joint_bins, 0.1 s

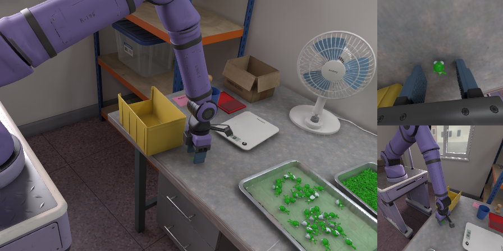R joints 5 61 -3 100 7 19 6, 828 -151 22, 0 -1 -100, -34 -94 1, 49. Camera 206 -763 746, 56 60 -57, 77 -63 9

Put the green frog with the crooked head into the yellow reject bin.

128 129 128 128 128 128 128 133
